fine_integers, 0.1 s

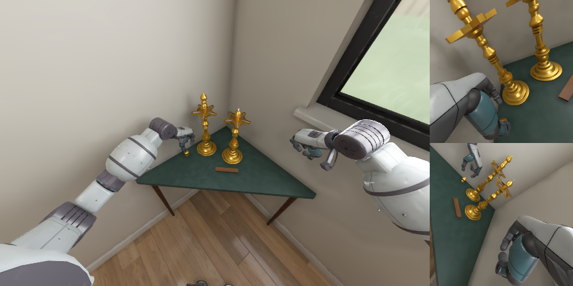R 574 -325 298, 20 -28 -94, 82 58 0, 0, tips 24 45 133, 27 71 136, 9 55 93. L 705 223 125, -2 -4 -100, -93 36 0, 28, tips 21 -24 153, 22 -91 155, 8 -55 93. Base. Head 6 48. Camera 135 8 804, 67 7 -74, 10 -100 0
57374,-32493,29767,12940,25010,-2290,0,2403,4508,13286,2689,7141,13592,882,5463,9265,70463,22273,12496,17635,-25573,336,2808,2138,-2447,15310,2229,-9114,15450,815,-5476,9327,0,0,0,995,8388

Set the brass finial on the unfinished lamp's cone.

57375,-32500,29755,12941,25013,-2287,0,2406,4524,13287,2642,7129,13578,841,5475,9233,71318,22999,11197,17730,-25690,299,2804,2133,-2474,15309,2193,-9083,15462,806,-5476,9338,1,0,0,984,8388
